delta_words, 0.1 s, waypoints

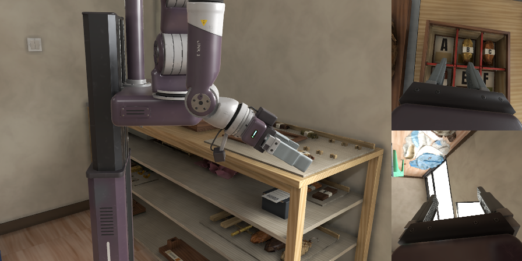R 207 222 672, 87 50 -5, 5 2 100, 94. L 2 316 1878, 49 82 30, 52 0 -85, 48. Base. Camera 1277, 0 25 97, 100 -1 0

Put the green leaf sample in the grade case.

R right 0 L away 1 tipaway 0 B500512334
